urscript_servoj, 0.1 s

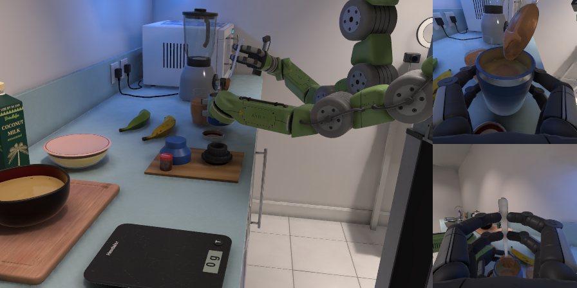R joints 80 -19 65 59 155 -124 64, 367 -485 263, 85 42 31, 45 -89 -2, 7, tips 18 -12 130, 18 11 130, -18 10 131, -18 -11 131. L joints -47 36 18 36 88 -63 28, 422 -457 78, -16 -95 -27, -99 17 0, 76, tips 19 46 146, 18 -46 146, -18 -47 147, -18 48 147. Torso joints 715. Base. Camera 745 843 437, -22 -91 -34, -97 22 4
servoj([1.3932, -0.3330, 1.1421, 1.0281, 2.7080, -2.1679, 1.1231]) # right
rq_move(241) # right
set_thumb([0.018, -0.012, 0.130]) # right
set_index([0.018, 0.011, 0.130]) # right
set_middle([-0.018, 0.010, 0.131]) # right
set_ring([-0.018, -0.011, 0.131]) # right
servoj([-0.8265, 0.6351, 0.3055, 0.6230, 1.5332, -1.0971, 0.4902]) # left
rq_move(102) # left
set_thumb([0.019, 0.046, 0.146]) # left
set_index([0.018, -0.046, 0.146]) # left
set_middle([-0.018, -0.047, 0.147]) # left
set_ring([-0.018, 0.048, 0.147]) # left
set_torso([0.715])
set_base([0.000, 0.000, 0.0000])

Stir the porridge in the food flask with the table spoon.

servoj([1.3935, -0.3342, 1.1424, 1.0293, 2.7092, -2.1684, 1.1228]) # right
rq_move(255) # right
set_thumb([0.018, -0.010, 0.129]) # right
set_index([0.018, 0.005, 0.126]) # right
set_middle([-0.018, 0.007, 0.129]) # right
set_ring([-0.018, -0.005, 0.127]) # right
servoj([-0.8261, 0.6311, 0.3100, 0.6267, 1.5319, -1.0988, 0.4945]) # left
rq_move(131) # left
set_thumb([0.019, 0.015, 0.141]) # left
set_index([0.018, 0.002, 0.132]) # left
set_middle([-0.018, 0.001, 0.134]) # left
set_ring([-0.018, -0.001, 0.134]) # left
set_base([0.000, 0.000, 0.0002])
